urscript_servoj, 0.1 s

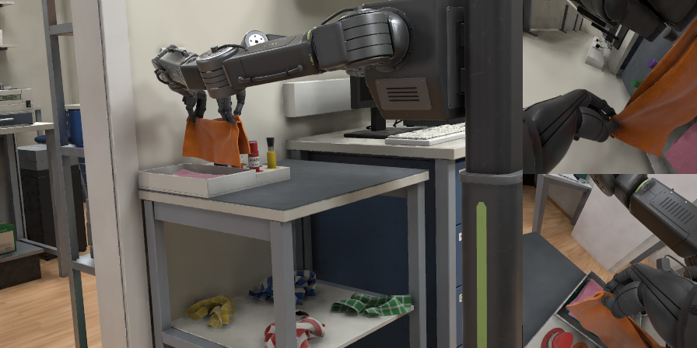R joints 84 8 -76 66 100 -69 -36, 551 99 974, 0 0 -100, -1 100 0, 0, tips 15 38 102, 19 51 105, 5 47 104, -8 36 47, -18 35 42. L joints 79 21 -66 47 104 -58 -76, 715 94 972, 40 -12 -91, -11 98 -18, 0, tips 17 -38 102, 21 -52 106, 5 -45 104, -9 -36 47, -18 -35 43. Torso joints 678. Base. Camera -671 1260 1095, 69 -71 -15, -72 -69 -5
servoj([1.4627, 0.1312, -1.3297, 1.1447, 1.7423, -1.1977, -0.6337]) # right
rq_move(255) # right
set_thumb([0.015, 0.038, 0.102]) # right
set_index([0.019, 0.051, 0.105]) # right
set_middle([0.005, 0.047, 0.104]) # right
set_ring([-0.008, 0.036, 0.047]) # right
set_little([-0.018, 0.035, 0.042]) # right
servoj([1.3857, 0.3653, -1.1457, 0.8120, 1.8112, -1.0196, -1.3199]) # left
rq_move(255) # left
set_thumb([0.017, -0.038, 0.102]) # left
set_index([0.021, -0.052, 0.106]) # left
set_middle([0.005, -0.045, 0.104]) # left
set_ring([-0.009, -0.036, 0.047]) # left
set_little([-0.018, -0.035, 0.043]) # left
set_torso([0.678])
set_base([0.000, 0.000, 0.0000])

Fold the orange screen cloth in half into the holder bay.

servoj([1.4438, 0.1311, -1.3339, 1.1387, 1.7345, -1.1869, -0.6467]) # right
set_thumb([0.020, 0.071, 0.077]) # right
set_index([0.016, 0.028, 0.094]) # right
set_middle([0.004, 0.030, 0.093]) # right
set_little([-0.018, 0.035, 0.043]) # right
servoj([1.3384, 0.3875, -1.1194, 0.8515, 1.8191, -0.9614, -1.3450]) # left
set_thumb([0.020, -0.073, 0.076]) # left
set_index([0.015, -0.026, 0.094]) # left
set_middle([0.004, -0.027, 0.092]) # left
set_little([-0.018, -0.034, 0.044]) # left
